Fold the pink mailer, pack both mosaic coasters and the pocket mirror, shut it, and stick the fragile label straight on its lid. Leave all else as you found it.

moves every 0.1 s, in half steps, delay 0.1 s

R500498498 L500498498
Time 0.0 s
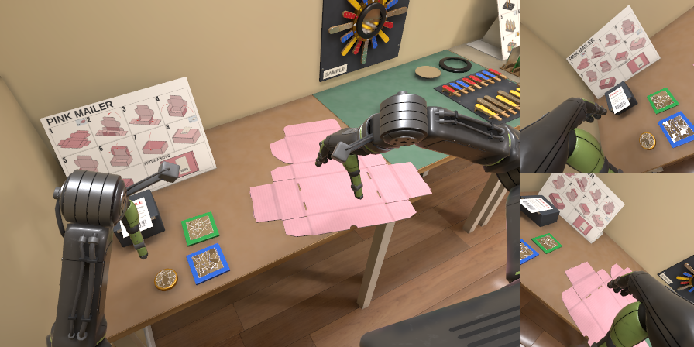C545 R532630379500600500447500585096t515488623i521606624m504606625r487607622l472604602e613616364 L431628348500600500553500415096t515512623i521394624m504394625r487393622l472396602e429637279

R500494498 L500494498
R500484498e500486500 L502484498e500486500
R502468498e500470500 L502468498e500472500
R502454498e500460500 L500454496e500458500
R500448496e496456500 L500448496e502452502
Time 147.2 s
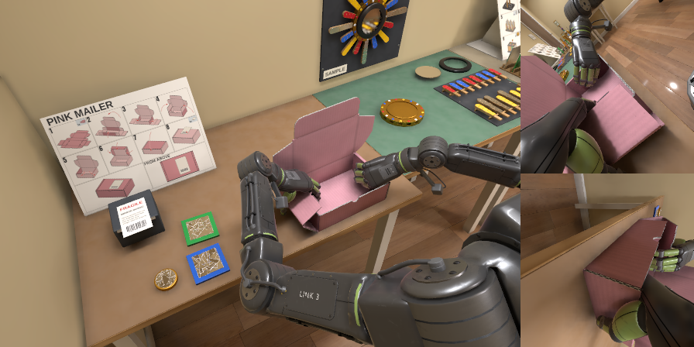C545 R565691439475563573415522452004t515536624i519556626m503554625r487551621l473551609e664655387 L513687409502600507409505459081t515504624i521405625m504411624r488413622l473406607e495645326

L499450494490496503500t503456496i499520500m500510499r500502500l500504502
L495440494496498496500t504452490i499524498m500512499l500504501
L493428495503498488500t502471493i500512499m500506499l500505502
L489432493508498479500t502472491i500511497m500513499r500512500l500506502
R508526497508502497500 L483458487513496471500t500487496i500508499m500512500r500518500l500503501
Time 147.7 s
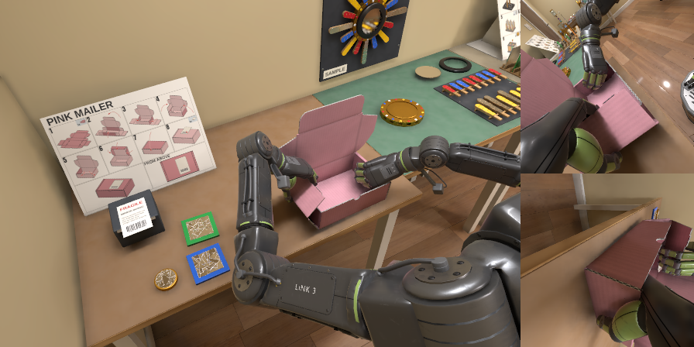C545 R565690439473563573415521451004t515537624i519557626m503554625r487551621l473551609e665654387 L512673408501600502410502456029t516471623i520430625m504423624r488414622l473409608e491640327

L479484486515494469500t498524505i501493501m500499502r500507500l500504500
L481500486517496466500t498538507i501478502m500482502r500488499l499496499
L485504489514496473500l499495499
hold
L500500500m500496500l500498499
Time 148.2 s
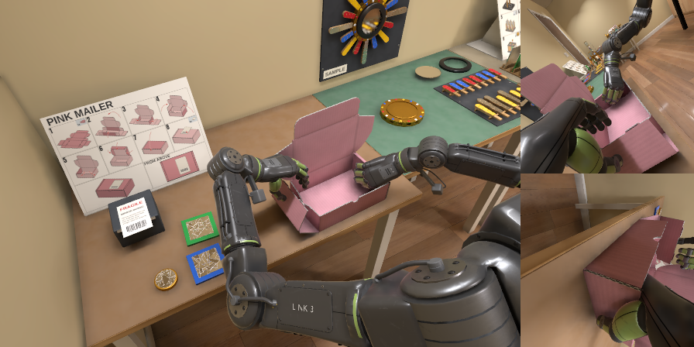C545 R565691439475563573415522452004t515537624i519556626m503554625r487551621l473551609e664655387 L508668405528595516417532455056t515488625i521417625m504417626r488416622l473413610e490644319

L502500502500500500500
hold
hold
L481498488503500494500t500494500i500506500m500505500r500506500l500506500
L460496476507500487500
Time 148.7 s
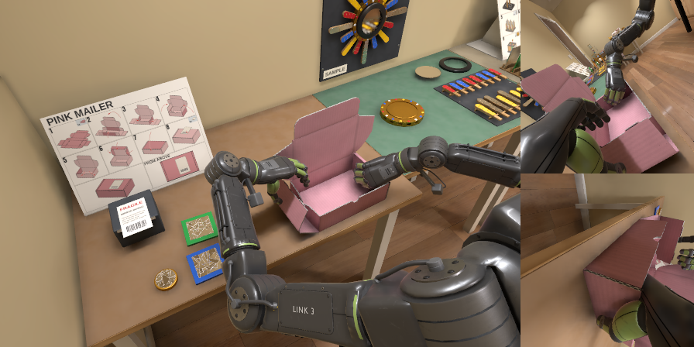C545 R565691439475563573415522452004t515537624i519556626m503554625r487551621l473551609e664655387 L507668405530594517417534455065t515493624i521413625m504413626r488412621l473411609e490644319

L449502470510500481500m500505500l500506500
L453514474512500477500t500496500i500504500m500505500r500505500l500503500
L466540481514500473500t500495500m500502500
L481558490517502470500t501481498i499510499m500505499
L502554502516500474500t500496500i500503500m500502500
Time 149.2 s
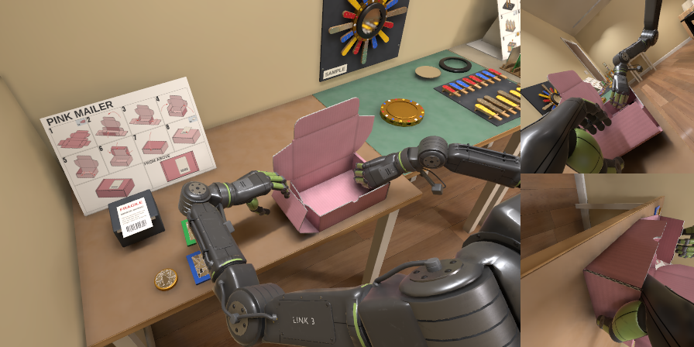C545 R565691439475563574415522452004t515537624i519556626m503554625r487551621l473551609e664655387 L496673398549583527427556460049t515485624i521421625m504420626r488421621l473419609e489646315

L521534512510500481500t500503500i500499500m500501500
L540512521505500488500t499509501
L551496528
L557490531498500504500e512512499
L557488529493500513500
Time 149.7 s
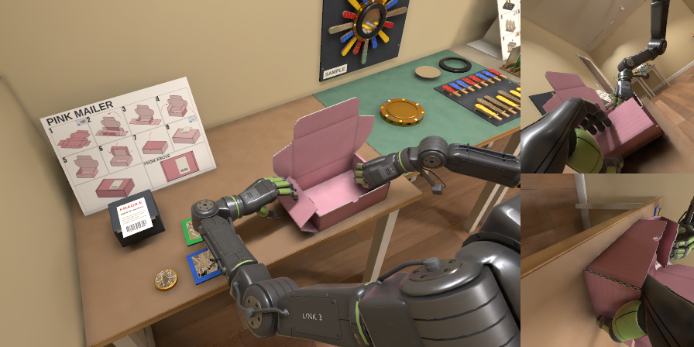C545 R565691439475563573415522452004t515537624i519556626m503554625r487551621l473551609e664655387 L505678403559574532435567465047t515485625i521422625m504422625r488421621l473419609e496650319

L550492526488500523500
L542498522483500532500
L532500517483500534500
L527502514483500532500
L523504514485500529500t500499499
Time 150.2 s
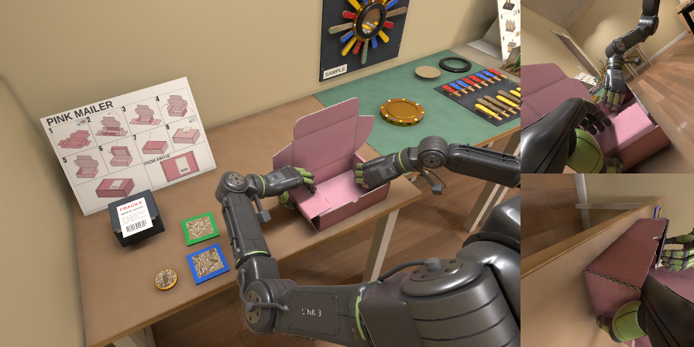C545 R565691439475563573415522452004t515537624i519556626m503554625r487551621l473551609e664655387 L515678408539589522421545458049t515486625i521422625m504422625r488421621l473419609e496650320

L523506512485500529500t500498499
L521504512486500527500
L519504510488500523500
L513502507493500515500
L506500503496500504500t500498500
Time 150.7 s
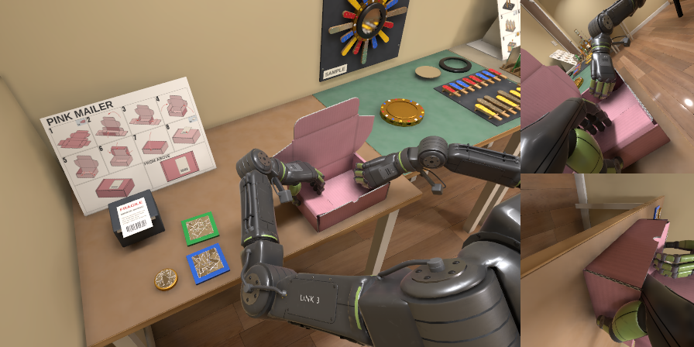C545 R565691439475563574415522452004t515537624i519556626m503554625r487551621l473551609e664655387 L519680411516598509414519453049t515485624i521422625m504422625r488421621l473419609e495646324

hold
Lt500498501
L504502502500502504500t500499501i500505500m500505500r500505500l500505500
L509514505498514524500
L511526509494526545500m500499500l500505500
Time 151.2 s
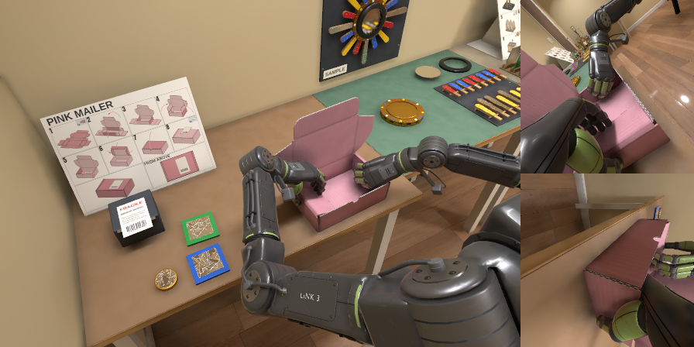C545 R565691439475563574415523452004t515537624i519556626m503554625r487551621l473551609e664655387 L519680411512599508412515455047t515486625i521424625m504423625r488423621l473421609e495646325

L505526508497520538500t500499500i500504500m500497500r500504500l500505500
L496520504502508520500t500491499m500503500r500505500l500505500
L492516501503500508500t502473494i499511498m500510498l500504500
L492516501503498506500t502470493i499512497m500511498
L494518499503500506500t502473492i499516496m500510497r500502500l500502500
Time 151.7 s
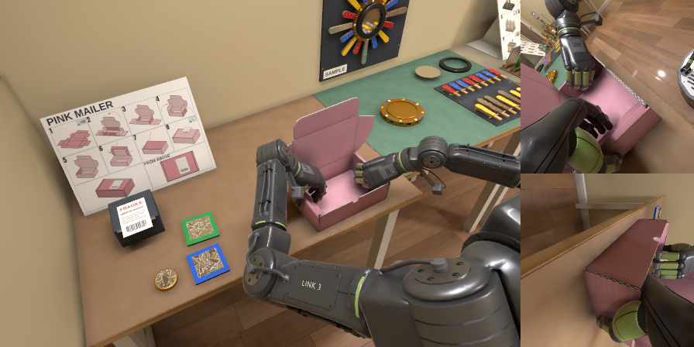C545 R565691439475563574415523452004t515537624i519556626m503554625r487551621l473551609e664655387 L518686412490599507407493464030t516476623i521431625m504430624r488430621l473428609e496643330

L500520500t501478493i500514496m500508498r500506500l500506500
L504516502502500498500t501480494i500512497m500507499r500507500l500507500
L506512503503500494500t501480494i500509498m500505500r500506500l500506500
L506506501505502488500t501478493m500505500r500505500l500505500
L504504500506504481500t501476491i500507498m500505499r500504500l500504500
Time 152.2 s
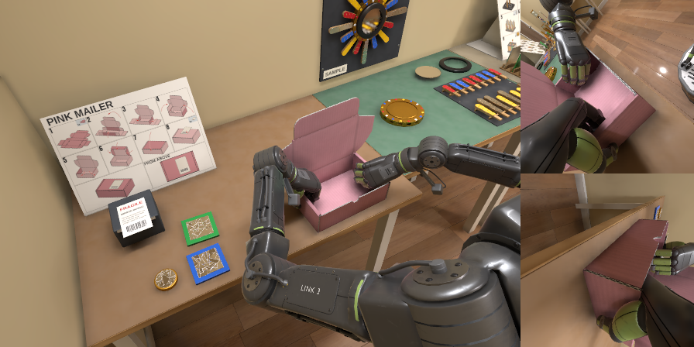C545 R565691439475563574415523452004t515537624i519556626m503554625r487551621l473551609e664655387 L515689411489599510407494464007t516466622i520446622m504441622r488437621l473436609e496644328

L502504500508504477500t501475490i500509497m500506499r500505500l500505500
L502504500508504477500t502474489i500513496m500505499r500505500l500504500
L502504500508504477500t502474488i499515494m500505499l500504500
L502504500506502479500t502473487i499518493m501507498r500503500l500503500
L502504500505502484500t502472487i498519492m501508497r500502500l500503500
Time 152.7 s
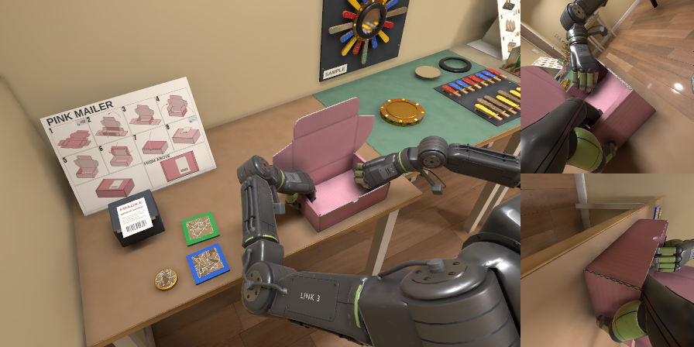C545 R565691439475563574415523452004t515537624i519556626m503554625r487551621l473551609e664655387 L514689411508598517407514467003t516462622i521443624m504444623r488444621l473442609e496646325

L504504500505502486500t502472486i498520491m501509496
Lt501470485
L506504499502502496500i497521490m500510495r500501500
Lt502469484i500522489r501506497
hold
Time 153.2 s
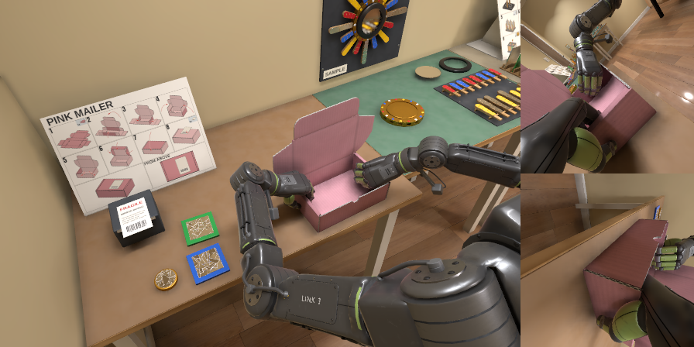C545 R565691439475563574415523452004t515537624i519556626m503554625r487551621l473551609e664655387 L514689411516597520408522468002t516462622i520443625m504445624r488445622l472444609e496647325

Li499523488m501511493
hold
hold
R510522499t502523491i501487495m501495498 L506506501507498505500t501475488i499517492m499509495r500503499
R510520499t502520493i501488496m501496498r500498499 L508506499517494513500t500482493i499512495m499507496r500502499
Rt502518493i501490496 L508508497524492518500t498488496i500510496m499506497
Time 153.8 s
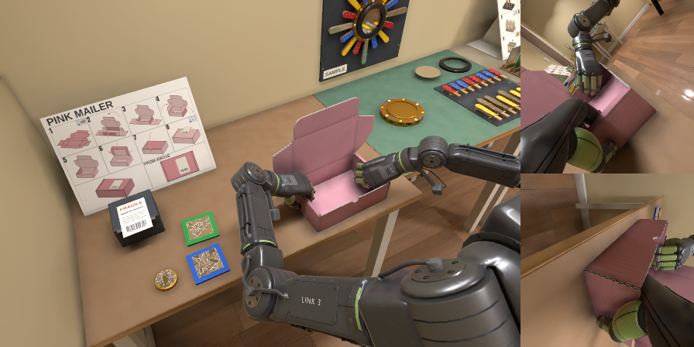C545 R565690439475563574415523452004t515536624i520556626m504554625r487551621l473551609e664655387 L514689411513596523407520468003t516462622i520444624m504445623r488446621l472444609e496648324

R510520499t501517494m500497498 L508508499526490520500t498491498i501508497m501506497
Rt501516495i500491497m500497499 L508510499528490522500t498494499i500506498r500502499
L506510499530490521500t498494498i500507497m501505497
Rt501515495i500492497 L506508499530490521500t499494498i500505498r500501500
Rr501499500 L506508499528490522500i500504499m500503498
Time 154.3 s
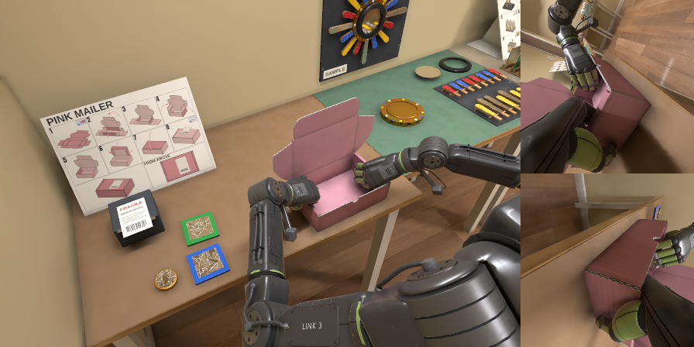C545 R565690439475562574415522452005t516536625i521556626m504554625r487551621l473551609e664655387 L515689411492588547407511464005t515465623i521445624m505446623r488446621l472444609e495654310

L504508498526492520500i500502500
Rt500514496 L504510498521496514500t500494499m500502499
Ri500492498 L502516500519498510500t501493499i500503499m500503499l500501500
L502520500517498509500
L502522500517500509500
